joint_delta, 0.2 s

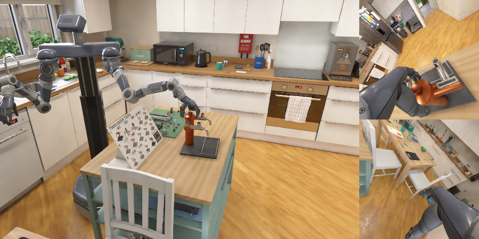R joints 95 24 -43 123 46 -105 -24, 330 -405 256, 0 0 -100, 100 0 0, 96, tips 15 -12 123, 21 106 124, 4 106 125, -13 107 122, -28 104 102. L joints 29 59 41 57 -43 -69 12, 464 688 228, 0 -1 -100, -25 -97 1, 74, tips 15 -2 124, 24 -91 125, 7 -91 125, -10 -40 66, -21 -39 60. Torso joints 687. Base. Camera 1889 331 877, -89 18 -42, 20 98 0

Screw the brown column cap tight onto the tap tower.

L498541472401341449801501t500501500i500500500m500500500r500500499l500500500 B500500500
